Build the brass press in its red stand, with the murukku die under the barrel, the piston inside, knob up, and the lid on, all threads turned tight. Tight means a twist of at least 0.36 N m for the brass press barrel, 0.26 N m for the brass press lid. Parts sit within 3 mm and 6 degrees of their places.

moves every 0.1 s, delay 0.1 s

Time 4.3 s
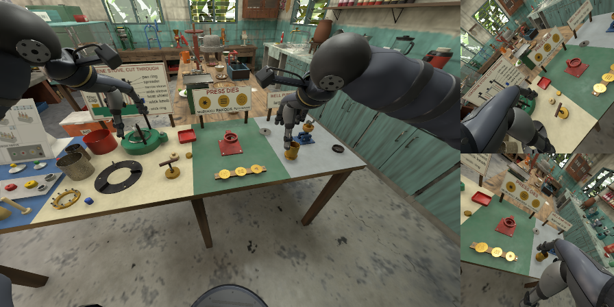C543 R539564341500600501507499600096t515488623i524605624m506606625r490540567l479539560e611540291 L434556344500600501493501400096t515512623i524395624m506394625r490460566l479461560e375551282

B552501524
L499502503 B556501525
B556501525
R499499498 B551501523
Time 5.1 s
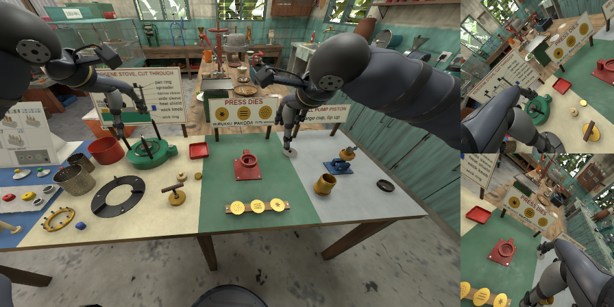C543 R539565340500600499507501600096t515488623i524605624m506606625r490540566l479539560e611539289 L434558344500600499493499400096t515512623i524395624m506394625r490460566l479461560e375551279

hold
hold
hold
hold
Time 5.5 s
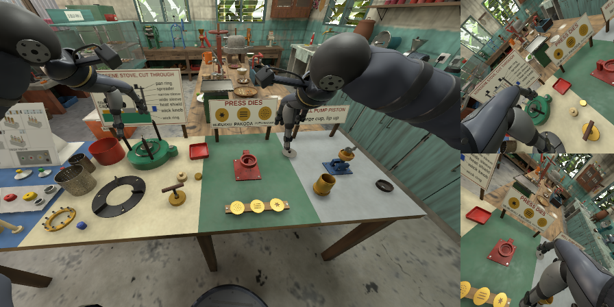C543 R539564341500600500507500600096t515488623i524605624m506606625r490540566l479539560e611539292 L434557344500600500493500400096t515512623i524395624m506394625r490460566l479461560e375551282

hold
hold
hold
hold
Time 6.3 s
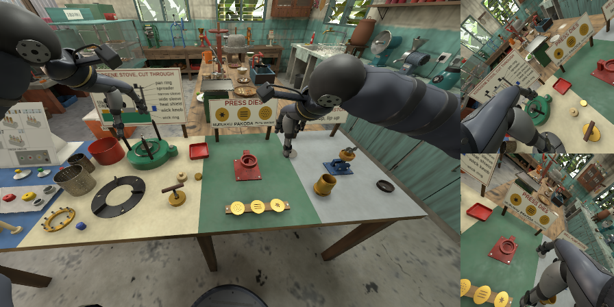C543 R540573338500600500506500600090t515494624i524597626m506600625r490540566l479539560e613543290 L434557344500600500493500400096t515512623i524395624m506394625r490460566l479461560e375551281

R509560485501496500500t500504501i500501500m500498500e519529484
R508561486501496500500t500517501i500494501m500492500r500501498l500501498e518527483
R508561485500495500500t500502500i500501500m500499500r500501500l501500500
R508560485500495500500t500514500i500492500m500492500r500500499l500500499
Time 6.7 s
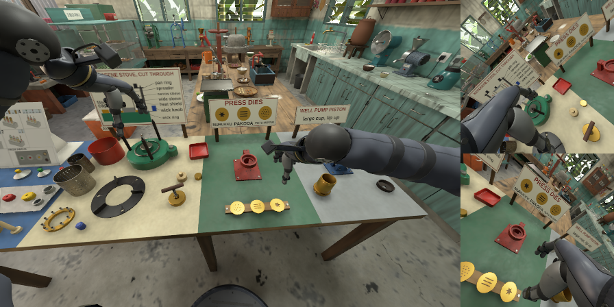C543 R544599332500600501499499600068t515507626i524589626m506591625r490540565l478539559e621555284 L434557344500600500493500400096t515512623i524395624m506394625r490460566l479461560e375551281

R507559487500496500500t500495499i500502499m500498500r500500501l500500501
R507556488500497500500t500505500i500498500m500494500r500500499
R505545491500497500500t500494499i500502500m500501500r500500501e505518488
R503531494e503509493
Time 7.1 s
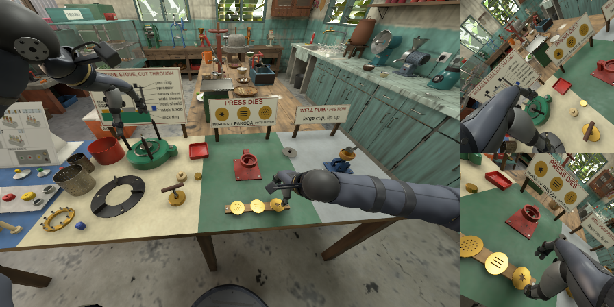C543 R547624326500600501493499600062t515510625i524588626m506586625r490540565l478539559e625568277 L434557344500600500493500400096t515512623i524395624m506394625r490460566l479461560e375551281

R501515497e502507496
R500505499e502504498
Re501500500
hold
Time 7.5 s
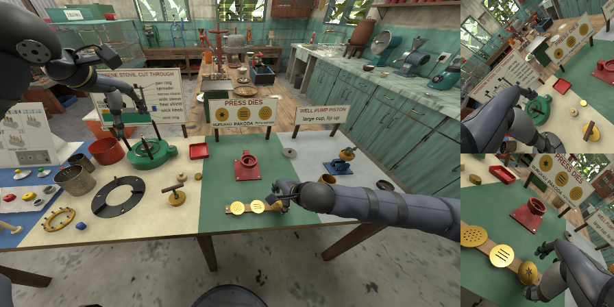C543 R547631325500600501492499600067t515506624i524588626m506588625r490540566l478539560e626572275 L434557344500600500493500400096t515512623i524395624m506394625r490460566l479461560e375551281

hold
R500499500
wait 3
R500507501
R500514501
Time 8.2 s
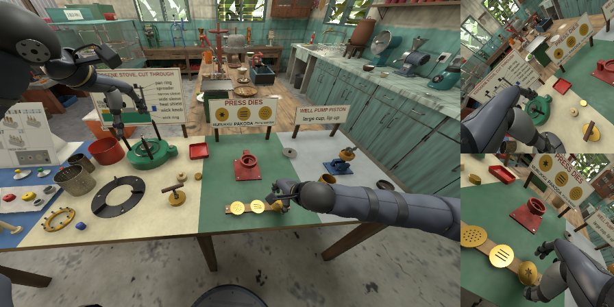C543 R547631326500600501492499600068t515506624i524588626m506588625r490540566l478539560e626571275 L434557344500600500493500400096t515512623i524395624m506394625r490460566l479461560e375551281

R500517501
R500516501501500501500
R500513500
R500509499500500500500
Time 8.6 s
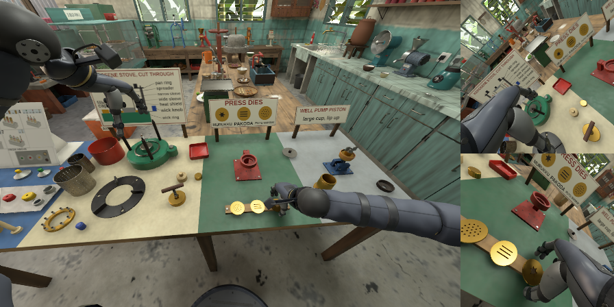C543 R547638326500600501493499600068t515506624i524588626m506588625r490540566l478539560e625575275 L434557344500600500493500400096t515512623i524395624m506394625r490460566l479461560e375551281

R500506500
R500504500
R500502500
hold
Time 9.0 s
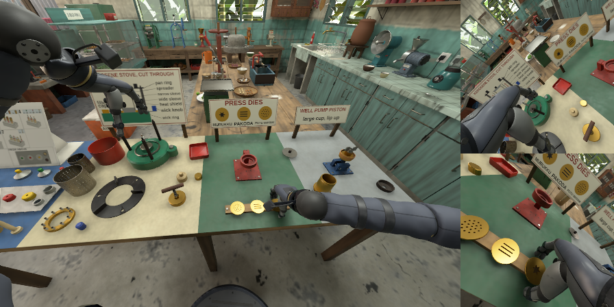C543 R547640326500600501492499600068t515505624i524588626m506588625r490540566l478539560e625576274 L434557344500600500493500400096t515512623i524395624m506394625r490460566l479461560e375551281

hold
R500497500t500506500i500494499m500492500
R500493499i500490499m500490500
R500495500m500495500
Rt500505500i500495500m500496500
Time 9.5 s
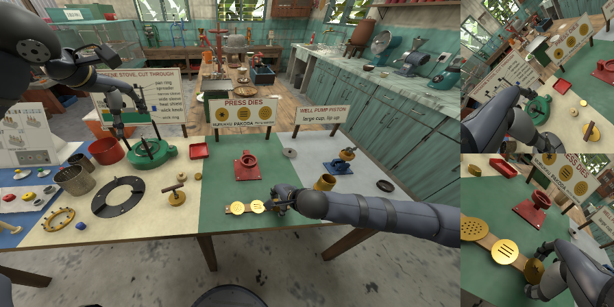C543 R547638326500600501492499600055t515510624i524581625m506581625r490540566l478539560e625576274 L434557344500600500493500400096t515512623i524395624m506394625r490460566l479461560e375551281

Rt500504500
Rt500499500i500500501m500499500
Rt500503500i500498500m500498499r500500499
Rt501508500i500495500m500496499r500500497l501500498
Rt501512499i500494499m500495499
Rr500500497l501500497
Rt500512499i499493499m500494499r500500497
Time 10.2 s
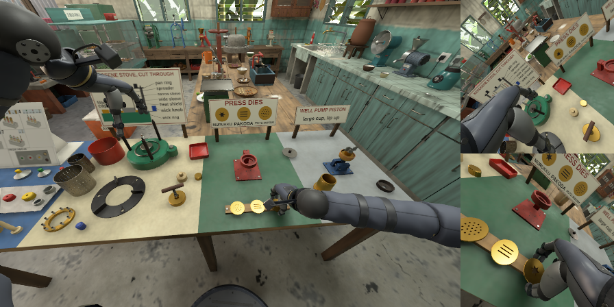C543 R547638326500600501492499600050t515513625i524578625m506579625r490540564l479539558e625576274 L434557344500600500493500400096t515512623i524395624m506394625r490460566l479461560e375551281

Rm500493499r500500497l501500498
R500499500r500500497l500500498
R499489502r500500497l500500498e499492504
R496478506
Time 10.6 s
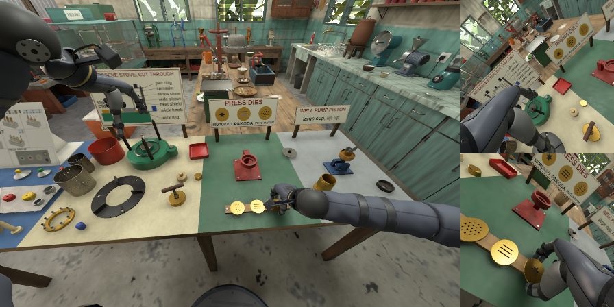C543 R547638326500600501492499600050t515513625i524577625m506578625r490540560l479540555e625576274 L434557344500600500493500400096t515512623i524395624m506394625r490460566l479461560e375551281

R490469517t501512499m500495499r500501497l500501498
R484465528t501511499i499495500l500501498
R480464535l500501498
R478465537t501510499r500501499l500501498e478483529
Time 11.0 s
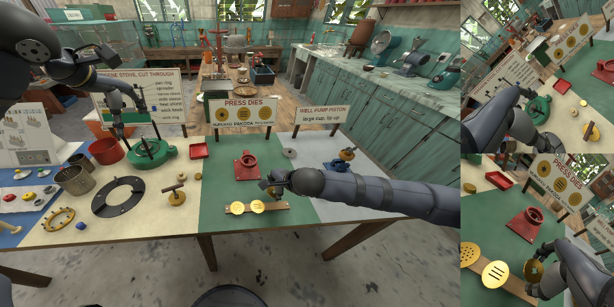C543 R542624335500600501492499600050t515513625i524577626m506578625r490541557l478540553e622570281 L434557344500600500493500400096t515512623i524395624m506394625r490460566l479461560e375551281

R478467538i500495499e476482528
R477470539t501509499m500496499r500501499l500501499
R476474540r499501499
R476479541r499502499
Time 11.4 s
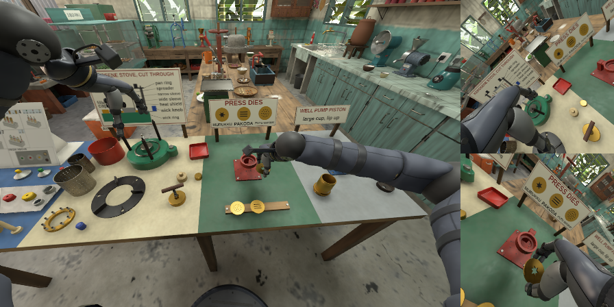C543 R532610352500600501492499600050t515513625i524577625m506578625r490542556l478542551e610563294 L434557344500600500493500400096t515512623i524395624m506394625r490460566l479461560e375551281

R478493539t500511499m500495499
R480508534t500512499i499495500
R488519522e482508509
R496524509i499494499e494509502
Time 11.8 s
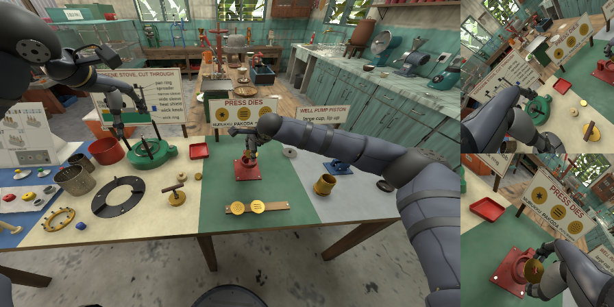C543 R522609368500600500492500600050t515513624i524577626m506578625r490543556l478542551e597563303 L434557344500600500493500400096t515512623i524395624m506394625r490460566l479461560e375551281

R500516501
R500505499t501510499i500495499
hold
hold
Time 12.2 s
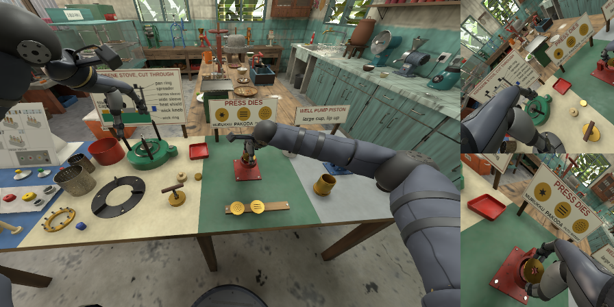C543 R522615369500600501492499600050t515513624i524577625m506578625r490543556l478542551e594565304 L434557344500600500493500400096t515512623i524395624m506394625r490460566l479461560e375551281

R501500500t501511499
R501500500
hold
hold
R500503502500500499500
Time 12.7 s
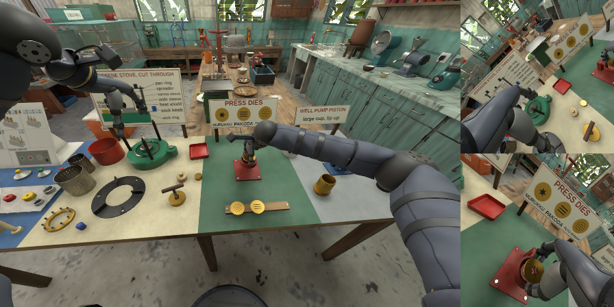C543 R522615369500600501492499600050t515513624i524577625m506578625r490543556l478542551e595565304 L434557344500600500493500400096t515512623i524395624m506394625r490460566l479461560e375551281

R500506504
R500507503500500499500
R500506502
R500503501
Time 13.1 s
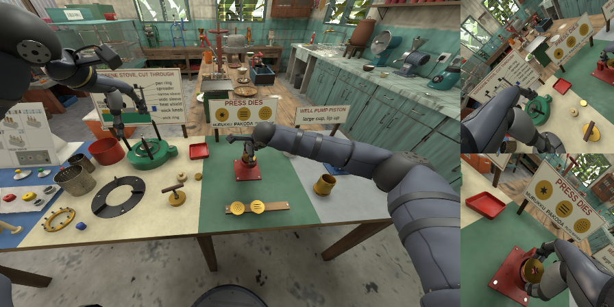C543 R522617371501600501492499600050t515513624i524577625m506578625r490543556l478542551e594566304 L434557344500600500493500400096t515512623i524395624m506394625r490460566l479461560e375551281

R500501500
hold
hold
R500502500500499500500t500506500i499497500m500498500 L503514504500505500500t500492501i500512501m500508500
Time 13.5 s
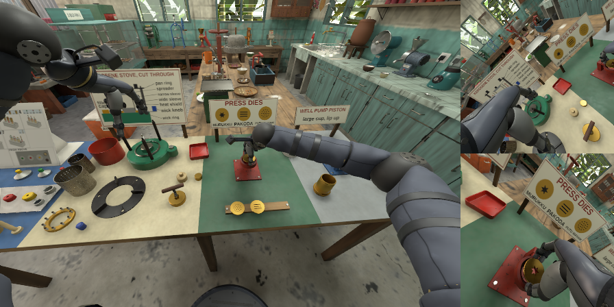C543 R522618371501600501492499600050t515513624i524577625m506578625r490543556l478542551e593567304 L434557344500600500493500400096t515512623i524395624m506394625r490460566l479461560e375551281

Rt501500500i500499500m500499500 L506529507500511500500t500488501i500515501m500512500
R500502500500499500500t500498500i500501500m500501500 L509545511500522500500t500488501i500513500m500512500
R501500499500498499500t500497500i500503500m500503500 L512555514500534500500t500488500i500511500m500512500
R504494498t500497500i500504500m500505500 L513561515500539500500t500487500i500512500m500512500
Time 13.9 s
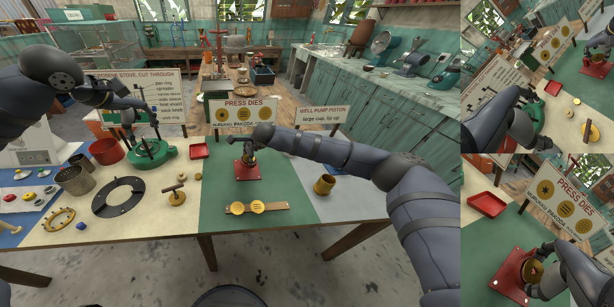C543 R522618371501600501491499600053t515511624i524578625m506579625r490543556l478542551e593567304 L437572348500600500468499405077t515500624i524410625m506406625r490460566l479461560e373556279

R510487497t500493500i500510500m500509500r500499502l500499501 L513562516500540499500t500487500i500512500m500512500
R526484491t500487500i500515500m500514500r500500504l501497503 L513562515500540499500t500489500i500505500m500511500
R541486485500500501500t500490500m500512500r500499505l500499504e537491479 L513562515501540499500t500496500i500503500m500505500
R551488482500501501500r501497505l501499503e544491471 L513562514501539500500t500497500m500504500e519524523
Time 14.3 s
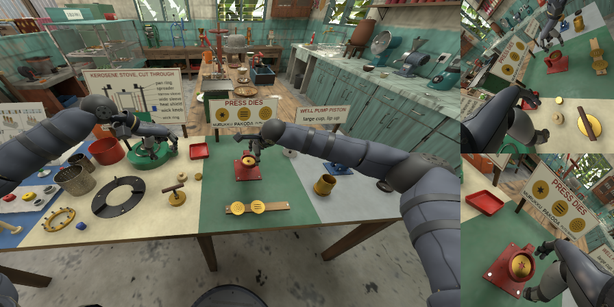C543 R530613368502600501490499599075t515501625i524591626m506591626r490543559l478540553e599565301 L443599354500600499419499441050t515486624i524421625m506420625r490460566l479461560e375566279

R555490481r500497504l501500505e545493465 L512558513501536500500t500498500i500504500
R557492481r500499504e541496462 L509546509501526500500t501488498i499507499m500507498r500499498l500500498
R556494480l500499504e538497459 L505532505501514500500t500496500i500502500m500502500r500500499l500500499
R556495479499500501500r500500502l500500502e535496456 L501515502501506500500t500502500i500497500m500499500r500500501l500501500
